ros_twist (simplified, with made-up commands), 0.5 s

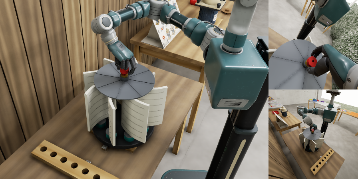R 442 -138 1072, -1 1 -100, -88 48 1, 44, tips 15 17 125, 24 76 126, 6 76 126, -10 40 66, -22 39 60. Base. Camera 416 863 1801, -2 -76 -64, -100 -1 4

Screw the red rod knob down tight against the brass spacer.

twist: {linear: {x: -0.002, y: -0.001, z: 0.001}, angular: {x: 0.00, y: -0.01, z: 0.25}}
gripper: {position: 0.044}
thumb: {thumb_x: 0.000, thumb_y: 0.000, thumb_z: 0.000}
index: {index_x: 0.000, index_y: 0.000, index_z: 0.000}
middle: {middle_x: 0.000, middle_y: 0.000, middle_z: 0.000}
ring: {ring_x: 0.000, ring_y: 0.000, ring_z: 0.000}
little: {little_x: 0.000, little_y: 0.000, little_z: 0.000}
cmd_vel: {linear: {x: 0.000, y: 0.000}, angular: {z: 0.000}}
